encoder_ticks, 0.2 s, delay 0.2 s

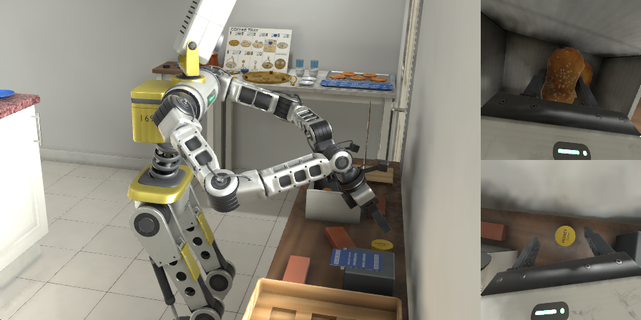R joints 51 46 -37 83 -123 71 5, 614 -320 93, 57 15 -81, 25 -97 0, 86. L joints 74 3 -83 75 -123 79 69, 521 -69 38, 34 -11 -94, -7 -99 9, 56. Torso joints 415. Base. Camera 448 -1672 732, -14 93 -35, 99 15 2
2632,2574,1627,2987,653,2856,2103,86,2893,2085,1105,2905,644,2951,2833,56,415,0,0,2048

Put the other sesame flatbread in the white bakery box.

2632,2574,1627,2987,653,2856,2103,86,2910,2014,1081,2836,637,2986,2827,89,415,0,0,2048
